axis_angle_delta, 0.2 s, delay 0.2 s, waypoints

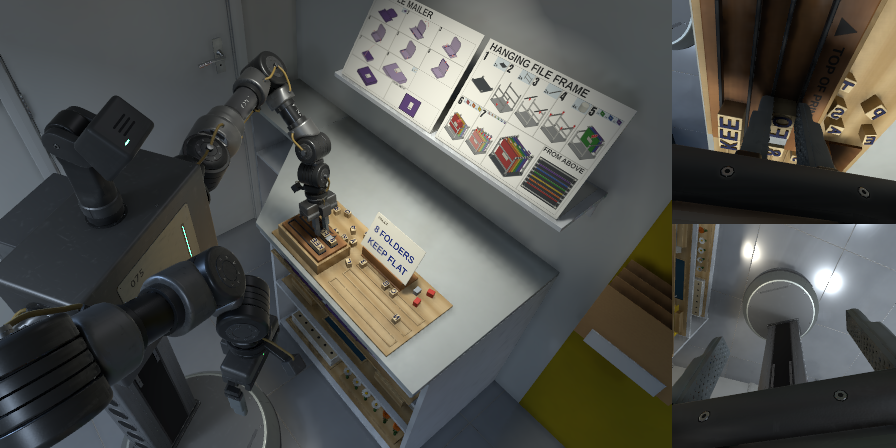R 371 -110 434, 0 0 -100, 0 -100 0, 110. L 252 540 87, 17 -11 -98, 54 84 0, 21. Camera 597 -426 1223, -20 65 -73, 94 33 3

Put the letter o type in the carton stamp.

right position: 0.0 0.0 0.0; rotation: 0.04 -0.01 -1.00 0.6
left position: -0.1 0.0 0.0; rotation: -0.46 -0.89 0.00 0.2; gripper: 3.1
